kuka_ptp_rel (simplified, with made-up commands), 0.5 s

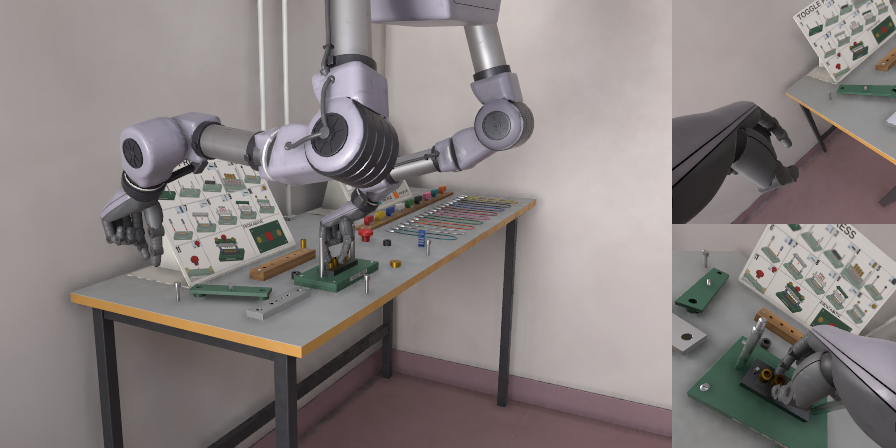R joints -25 -3 97 4 -35 -2, 311 -240 50, 1 8 -100, 100 -1 0, 4, tips 14 32 124, 21 57 125, 5 45 63, -12 42 56, -28 39 51. L joints -23 22 119 31 -57 -4, 354 300 181, -4 -14 -99, -97 26 0, 15, tips 15 -25 124, 22 -67 126, 5 -44 74, -11 -40 66, -27 -38 59. Torso joints 674. Base. Camera -474 1121 496, 49 -84 -23, -87 -50 0

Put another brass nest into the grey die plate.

R: PTP_REL {A1 0.03, A2 0.09, A3 -0.51, A4 0.13, A5 0.48, A6 -0.04}
R: GRIP(0.4)
